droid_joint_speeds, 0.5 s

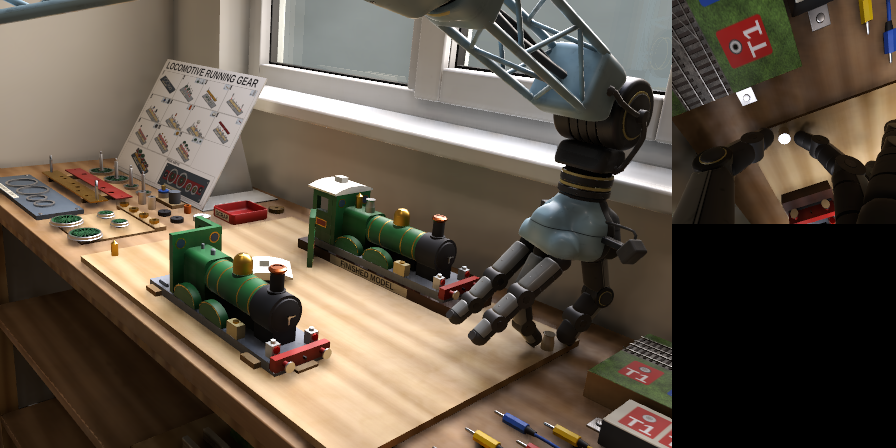R joints 38 72 50 63 -52 69 -160, 877 -229 39, -5 1 -100, -98 17 5, 27, tips 0 -26 176, 30 125 157, 0 24 178, -30 121 160. Torso joints 478. Camera 260 -745 397, 47 83 -30, 88 -47 7

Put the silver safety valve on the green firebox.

[0.00, 0.00, 0.00, 0.00, 0.00, 0.00, 0.00, 0.93, 0.000, 0.008, -0.002, 0.000, -0.002, 0.002, 0.000, -0.010, -0.002, 0.000, 0.000, 0.000, 0.000]
